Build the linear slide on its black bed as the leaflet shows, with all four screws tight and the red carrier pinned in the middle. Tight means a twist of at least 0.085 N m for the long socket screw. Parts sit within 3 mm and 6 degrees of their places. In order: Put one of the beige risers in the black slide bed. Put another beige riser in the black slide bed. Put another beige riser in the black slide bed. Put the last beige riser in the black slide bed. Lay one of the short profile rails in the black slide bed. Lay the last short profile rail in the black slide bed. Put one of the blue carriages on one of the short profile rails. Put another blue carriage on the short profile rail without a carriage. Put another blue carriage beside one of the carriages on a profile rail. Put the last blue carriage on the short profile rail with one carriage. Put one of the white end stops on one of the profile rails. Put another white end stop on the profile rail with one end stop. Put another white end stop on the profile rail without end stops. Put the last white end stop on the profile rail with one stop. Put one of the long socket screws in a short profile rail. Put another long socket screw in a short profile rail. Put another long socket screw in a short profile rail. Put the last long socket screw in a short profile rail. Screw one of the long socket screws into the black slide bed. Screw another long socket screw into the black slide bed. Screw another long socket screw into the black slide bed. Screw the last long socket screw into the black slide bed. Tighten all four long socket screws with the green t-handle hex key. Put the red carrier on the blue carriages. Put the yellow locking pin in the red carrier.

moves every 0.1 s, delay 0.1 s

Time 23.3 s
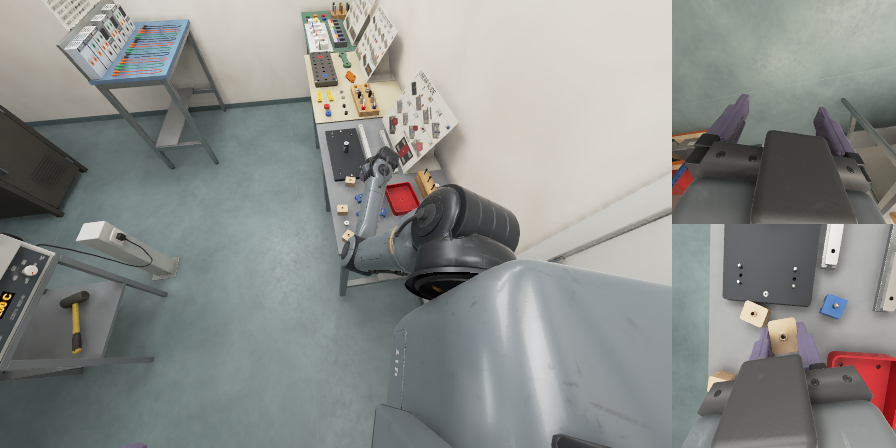C560 R533687423483588545594501534036e519645312 L380678191500600500523500597094e467637179 E423560

R496504546501515500500
R497508538500512500500e502486532
R497511528500509500500e499486526
R498512516501505499500
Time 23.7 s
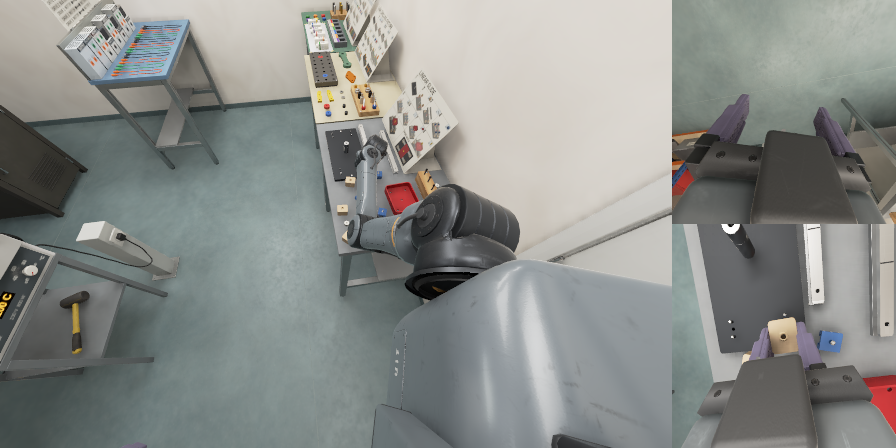C560 R532690440492588547599501516036e521639326 L380678191500600500523500597094e467637179 E423560

R500511506
R501506501500500500500
R500501500
hold
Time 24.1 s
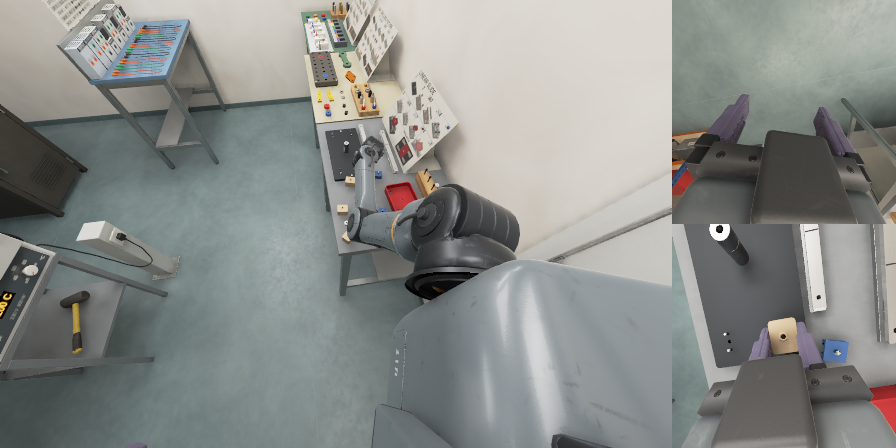C560 R532694442493588548599500514036e521639328 L380678191500600500523500597094e467637179 E423560

hold
hold
hold
hold
R500503501
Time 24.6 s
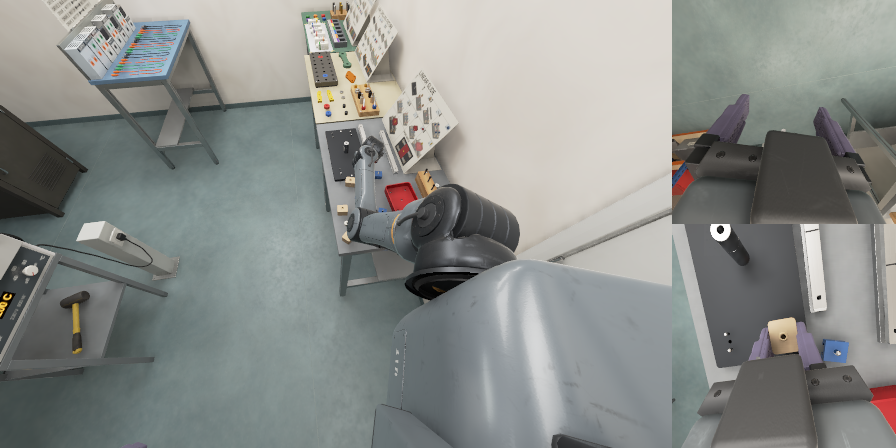C560 R532694442493588547599500514036e521638327 L380678191500600500523500597094e467637179 E423560

R500505501501501500500
R500506500
R500506499500500500500
R500506500
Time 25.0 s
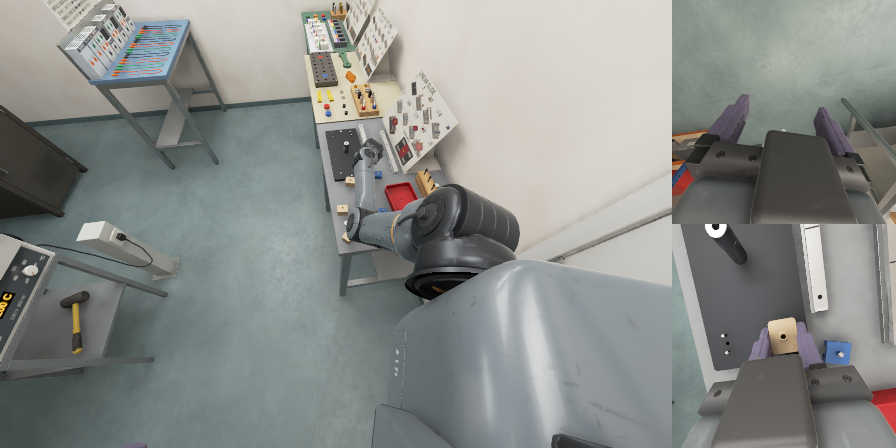C560 R532696442493587548599500514036e521638327 L380678191500600500523500597094e467637179 E423560

R500505500
hold
R500501500
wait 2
R500500500
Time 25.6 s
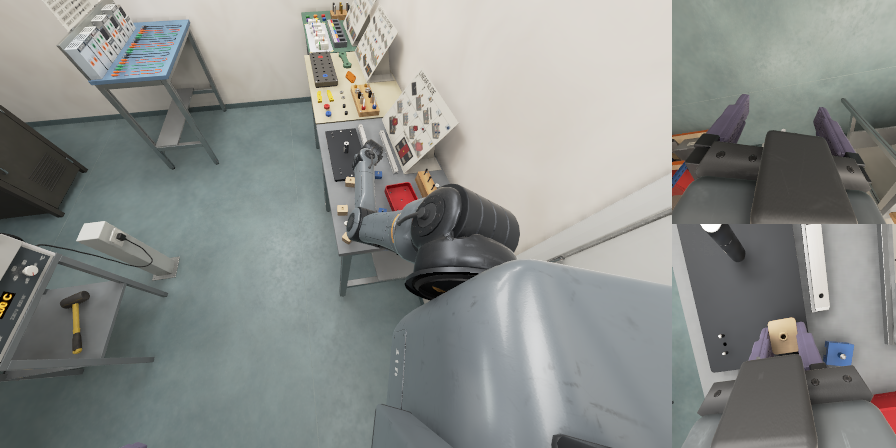C560 R532697442493587548599500514036e521638328 L380678191500600500523500597094e467637179 E423560

hold
hold
hold
R500500500500500500515
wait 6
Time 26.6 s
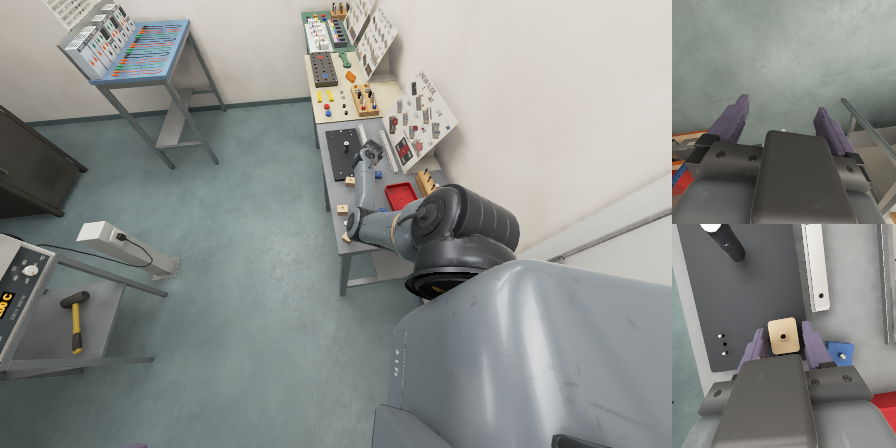C560 R532697442493587548599500514051e521638328 L380678191500600500523500597094e467637179 E423560

hold
R500490500
R499480498500499500506
R495479488499491500500
R490483476498482499500
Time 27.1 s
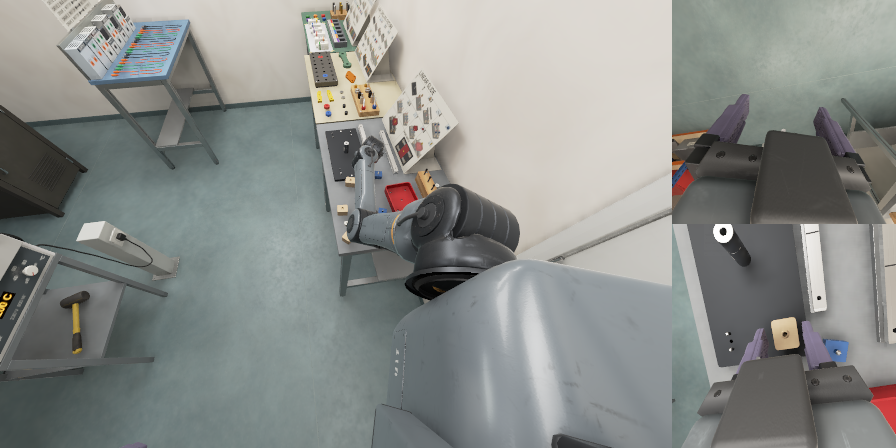C560 R531692441492587548599500516051e521639327 L380678191500600500523500597094e467637179 E423560

R486488466497476499500
R482491460497471499500
R481493457497469499500
R481496456497468498500
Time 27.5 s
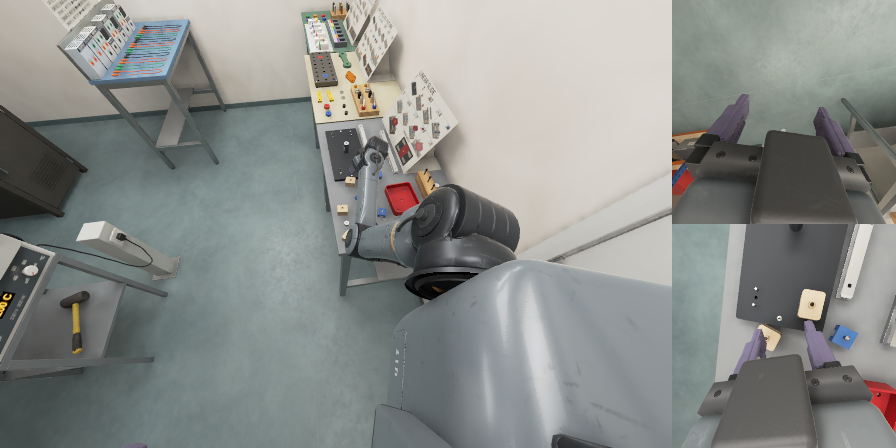C560 R523686423475590536582500557057e518644315 L380678191500600500523500597094e467637179 E423560

R482499456497468498500
R482501456498469498500
R483503456498469498500
R483505455498468497500
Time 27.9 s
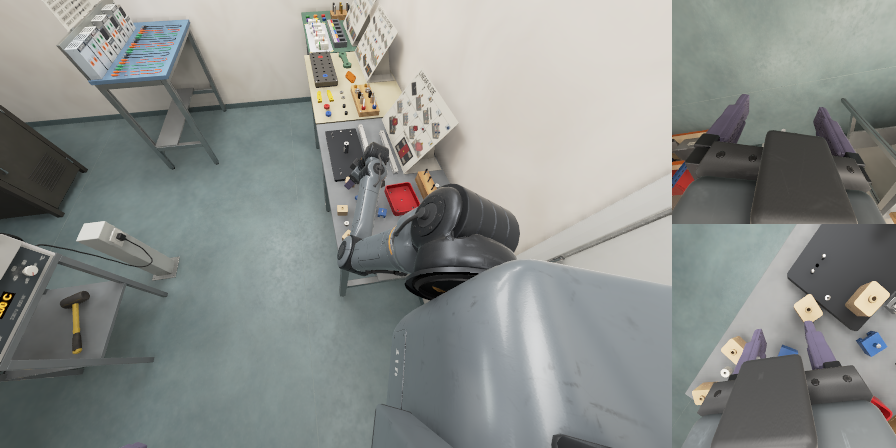C560 R516686406466592522552499586057e514645308 L380678191500600500523500597094e467637179 E423560

R484506457498469497500
R485507460498472497500
R488507467499476498500
R491507475499481499500
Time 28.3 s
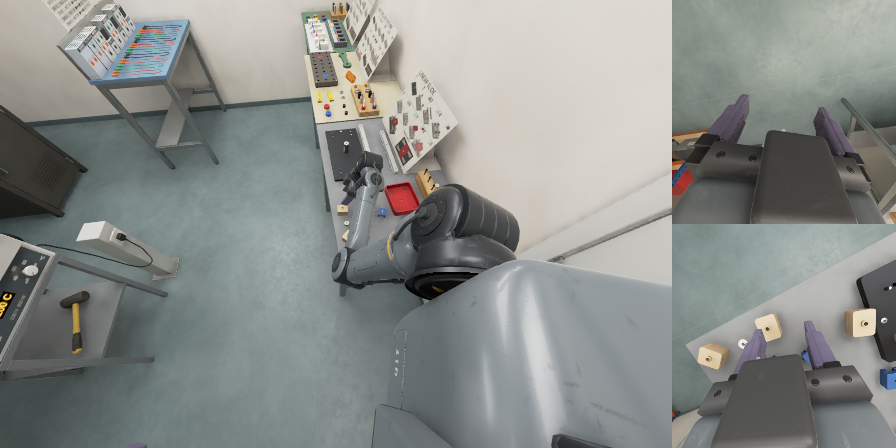C560 R509688388465594504510500600057e510645299 L380678191500600500523500597094e467637179 E423560

R495508485499489499500
R497508494500495500500
R499505498
R500501500500500500500
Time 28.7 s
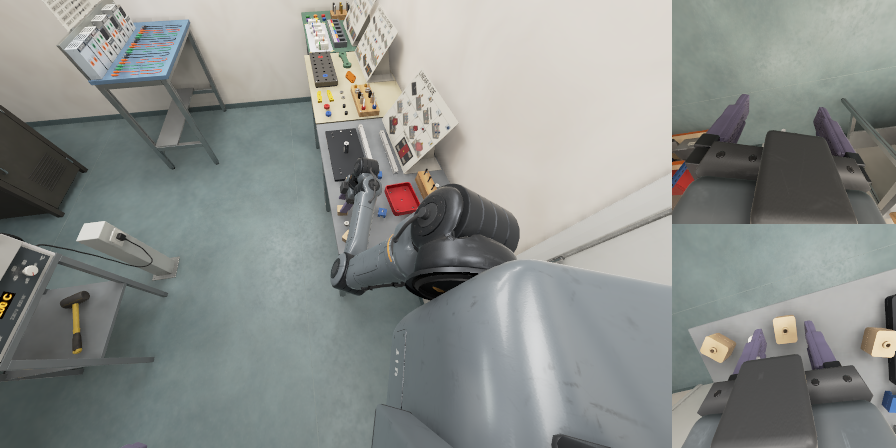C560 R507691383465594498495500600057e509645295 L380678191500600500523500597094e467637179 E423560

R500500500
hold
R500500500
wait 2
R500509501500503500500
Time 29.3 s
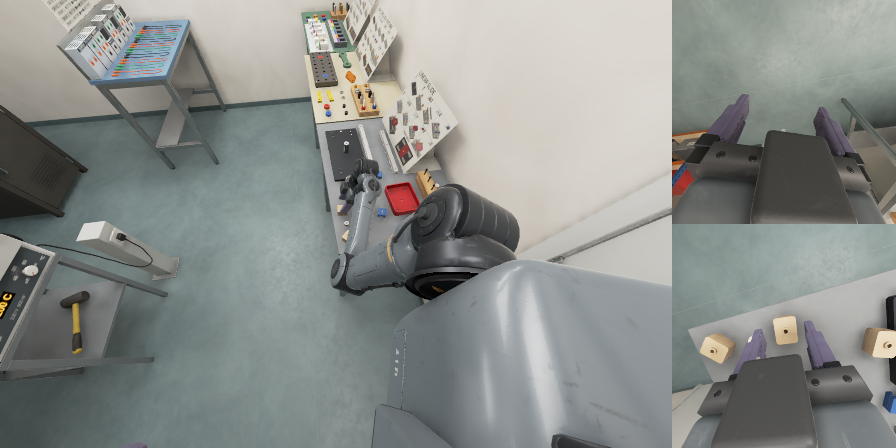C560 R507691383466594498495500600057e509645295 L380678191500600500523500597094e467637179 E423560

R499519501500505500500
R500521500
R500518500
R500511500
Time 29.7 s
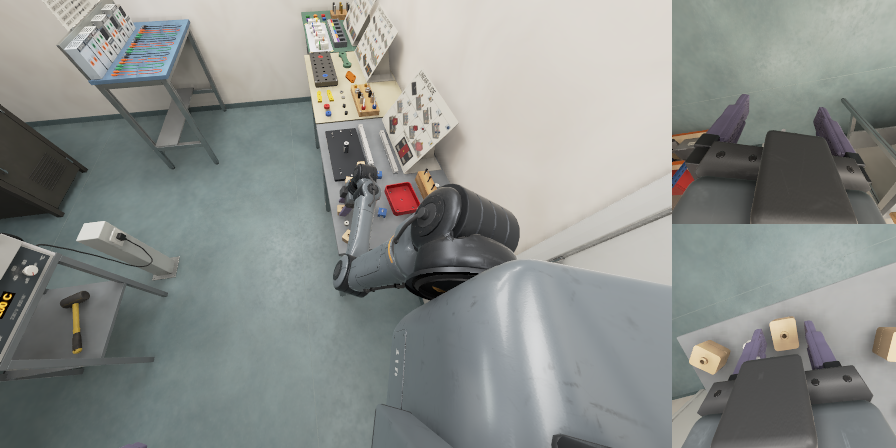C560 R507700383466594500500500600057e511646294 L380678191500600500523500597094e467637179 E423560

R500506500500500500460
R500503500500500500460
R500501500500500500460
hold
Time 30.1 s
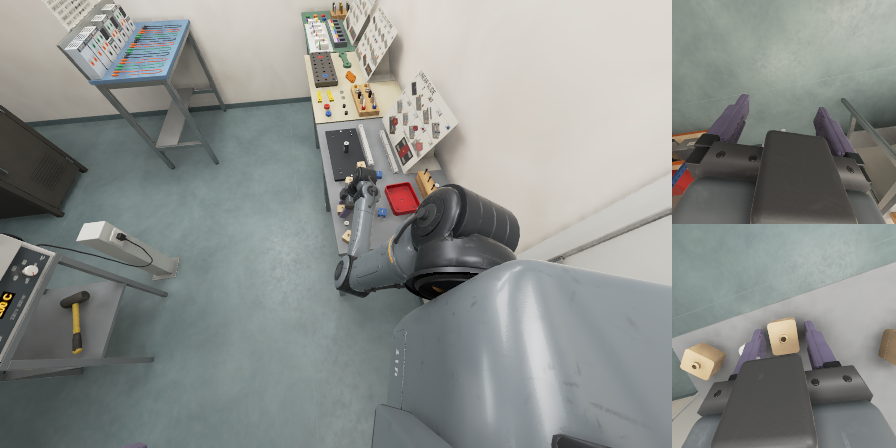C560 R507701383466594500500500600057e512646294 L380678191500600500523500597094e467637179 E423560

R500500500
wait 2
R500500500500500500460
R500500500500500500464
hold
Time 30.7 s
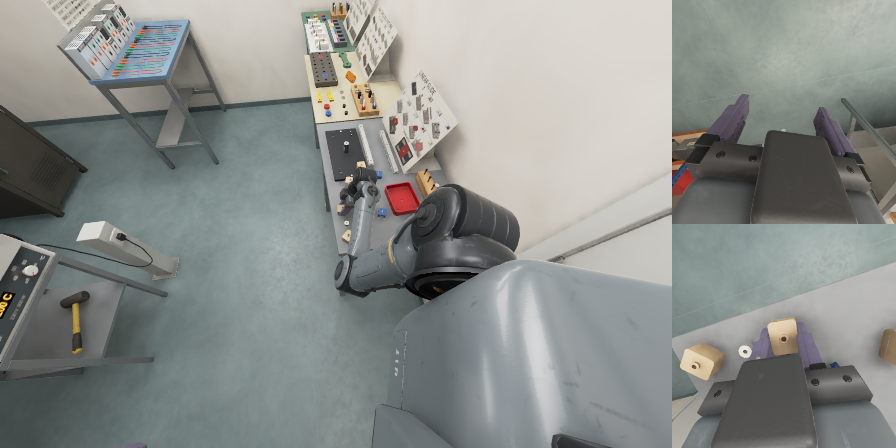C560 R507701383466594500500500600036e512646294 L380678191500600500523500597094e467637179 E423560

hold
R500496500
R500490502500502500500
R499482515500511500500
R499476529500521500500
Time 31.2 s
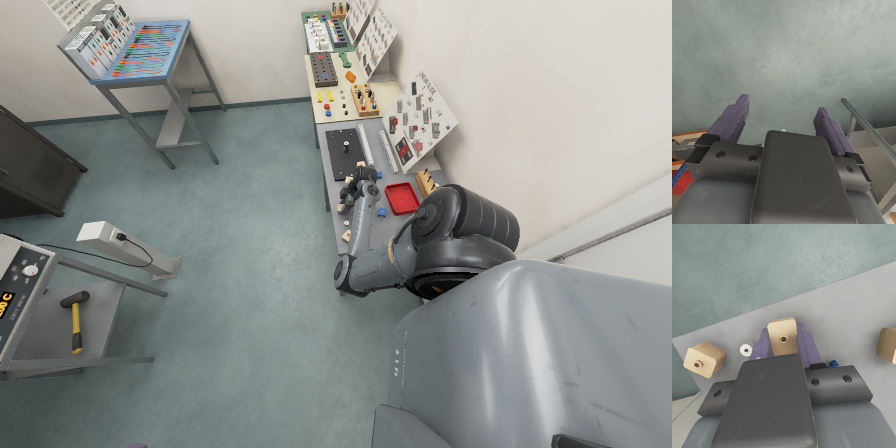C560 R507699384466594501503500600036e512646295 L380678191500600500523500597094e467637179 E423560

R499475541500529500500
R498478547500533500500
R498485547500534500500
R499492546501535500500
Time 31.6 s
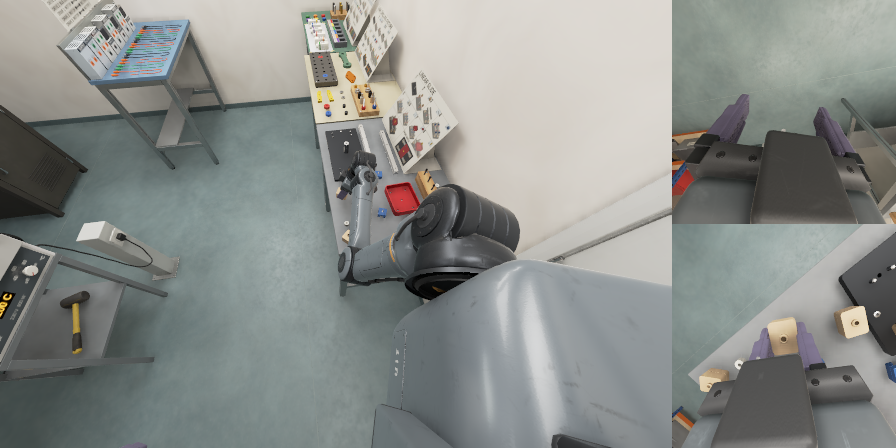C560 R506688402469594515547501588036e517646305 L380678191500600500523500597094e467637179 E423560

R499498546501535500500
R500502547500535500500
R499504547500534500500
R500506544501533500500e500484536
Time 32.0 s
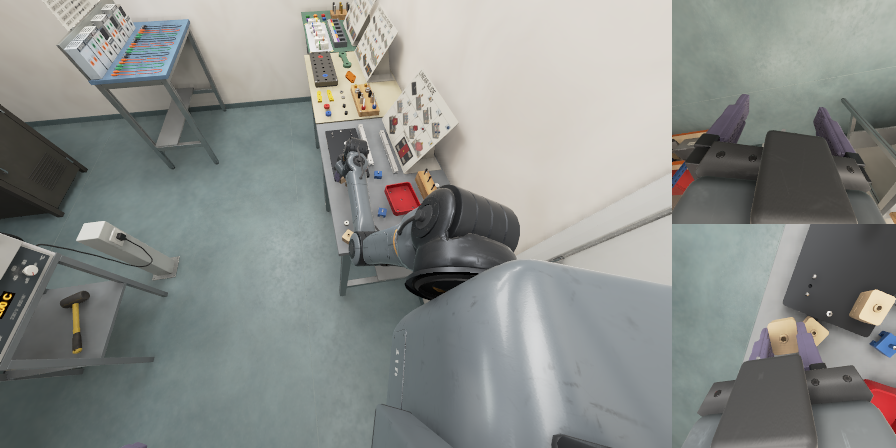C560 R506688423482594528585501552036e524643320 L380678191500600500523500597094e467637179 E423560

R500508536501529500500
R500509526500522500500
R501510515500512499500
R500510506
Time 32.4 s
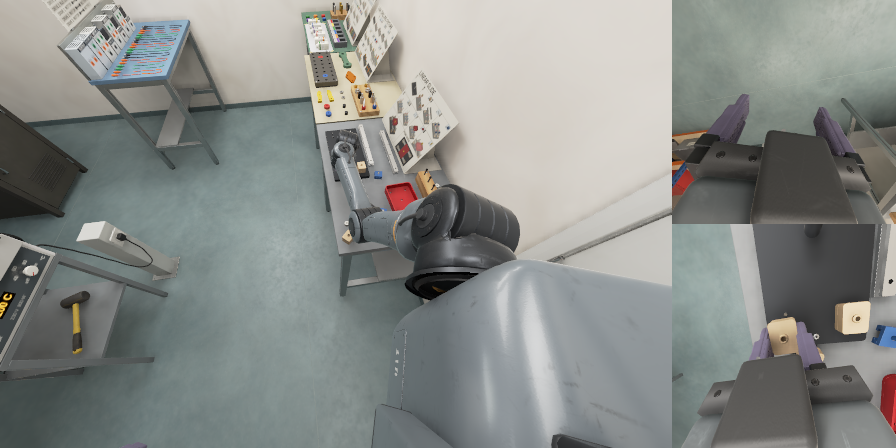C560 R507691436493594533598501518036e522637330 L380678191500600500523500597094e467637179 E423560

R499507501500501500500
hold
hold
hold
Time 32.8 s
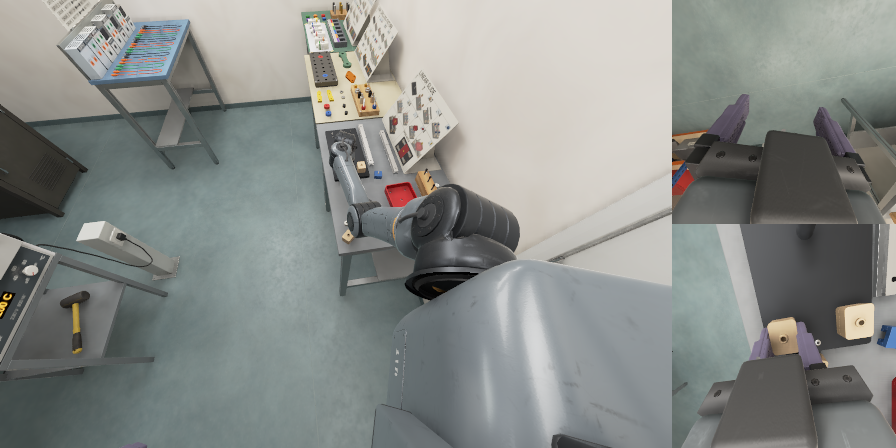C560 R507694438495594534599500514036e521636332 L380678191500600500523500597094e467637179 E423560

hold
hold
hold
R500503501
R500505501501500500500
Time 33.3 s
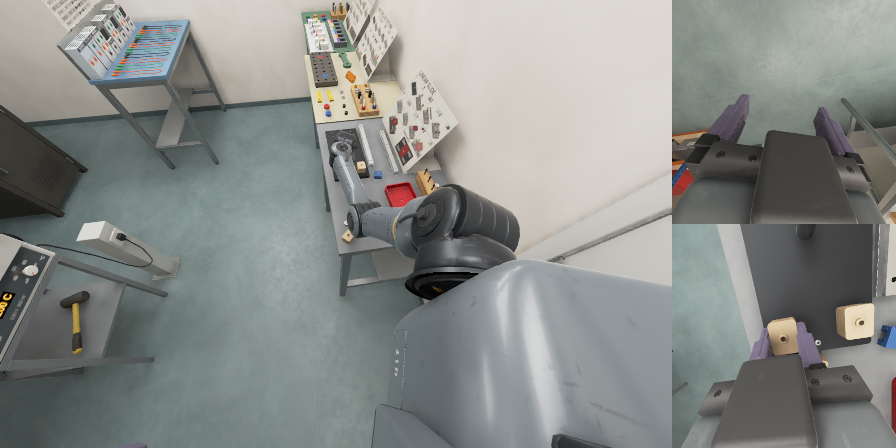C560 R507694438495594534599500514036e521636332 L380678191500600500523500597094e467637179 E423560

R500506501
R500507500
R500506500
R500508500
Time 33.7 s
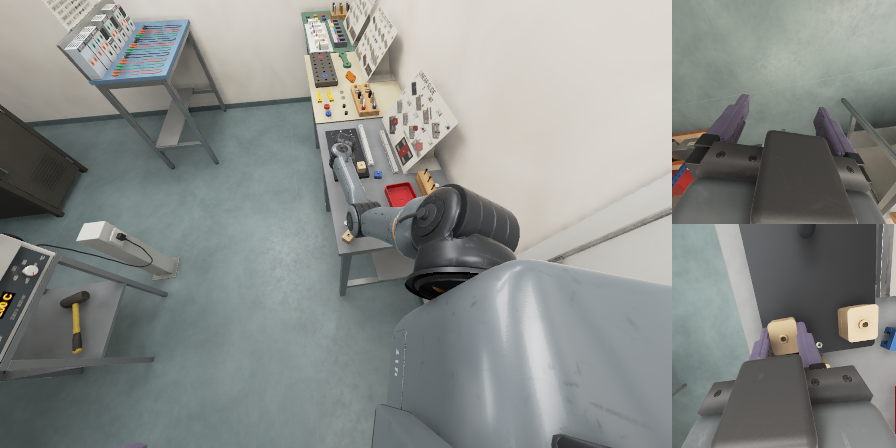C560 R507696438495594534599500514036e521636332 L380678191500600500523500597094e467637179 E423560

R500507500
hold
hold
R500500500
hold
hold
hold
R500500500500500500515
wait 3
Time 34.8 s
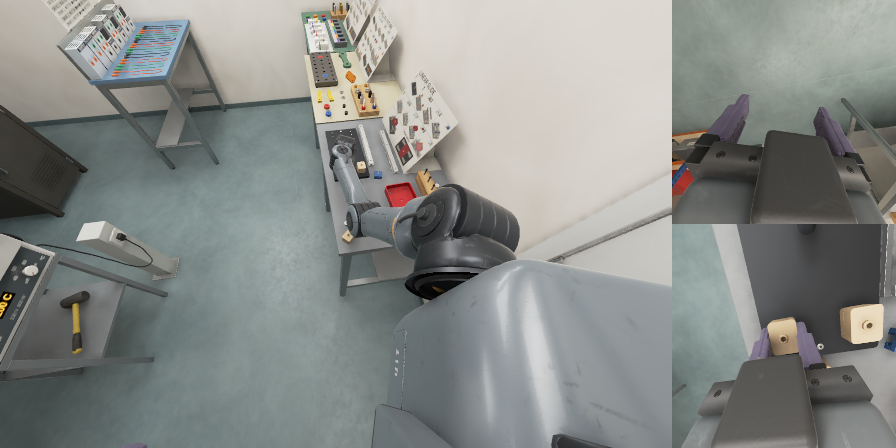C560 R507698438495594534599500514036e521636332 L380678191500600500523500597094e467637179 E423560

hold
hold
hold
hold
R500490500
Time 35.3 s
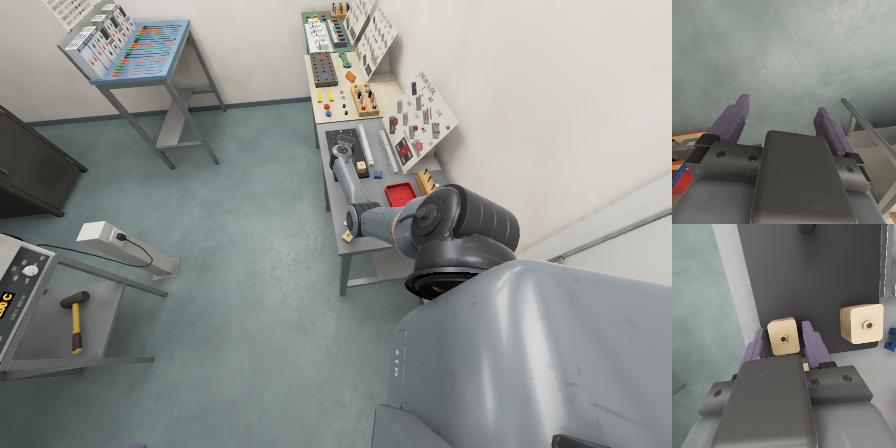C560 R507698438495594534599500514051e521636332 L380678191500600500523500597094e467637179 E423560

R500481498500500500506
R501482488
R502489475
R502496467
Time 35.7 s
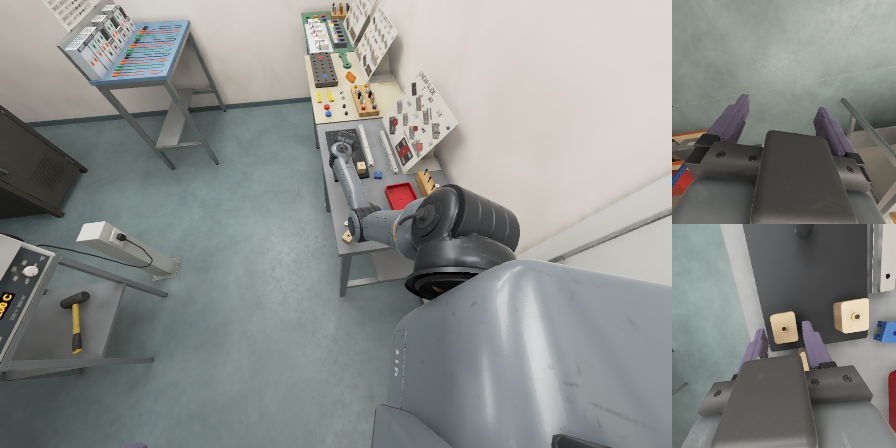C560 R507691435495594535599500514051e522638329 L380678191500600500523500597094e467637179 E423560

R502499465
R502500470
R502501476
R501501483
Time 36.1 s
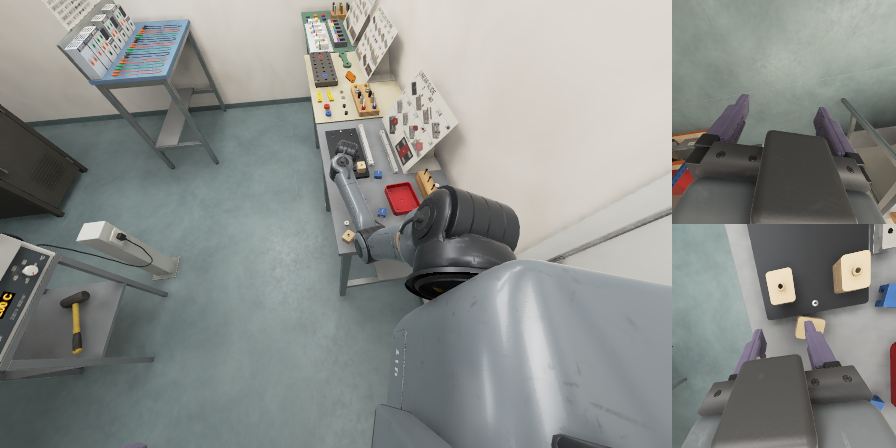C560 R508690420495594535599500514057e527646315 L380678191500600500523500597094e467637179 E423560

R500500489
R500500495
hold
hold
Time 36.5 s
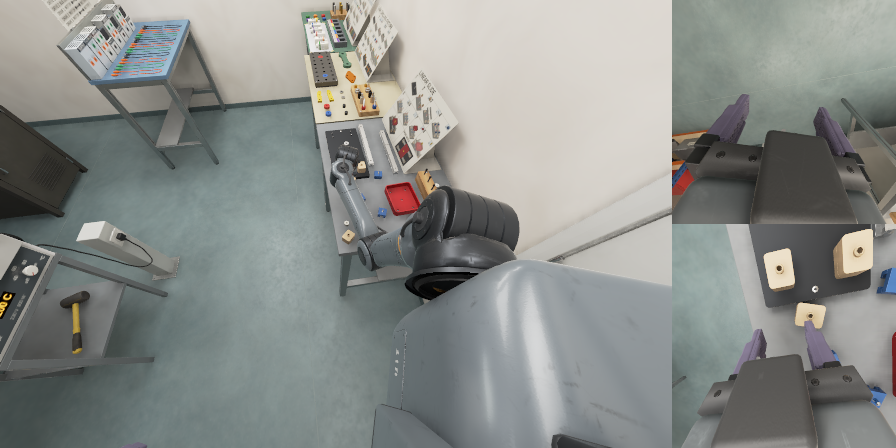C560 R508690417495594534599500514057e529647312 L380678191500600500523500597094e467637179 E423560

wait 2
R500498499500502500500
R500497497500503501500e507502498
R500496495501504501500e512503496
R501496492501506501500e515503495
